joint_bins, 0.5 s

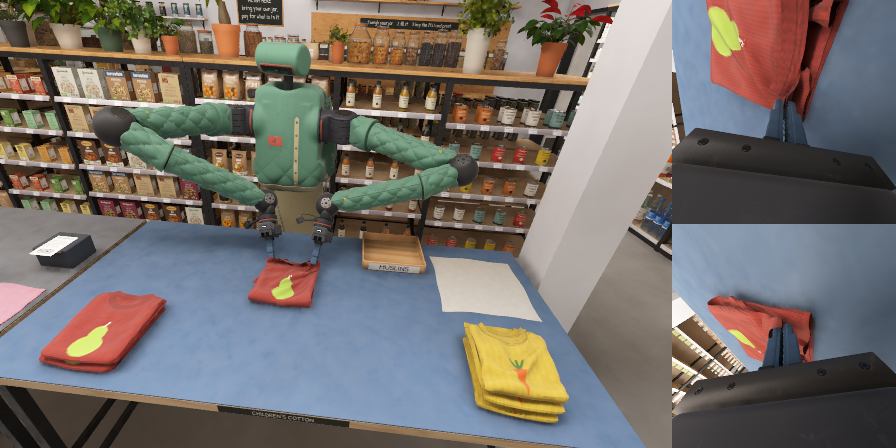R joints 100 22 -127 131 -148 66 38, 589 42 38, 57 22 -79, -81 1 -58, 2. L joints 81 60 -110 139 28 -66 2, 589 197 37, 58 -14 -80, -81 0 -59, 4. Torso joints 654. Base. Camera 1506 323 711, -87 -5 -49, -9 100 5

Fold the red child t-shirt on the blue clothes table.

124 126 127 133 114 142 134 28 126 129 128 130 121 126 130 45 128 128 128 128
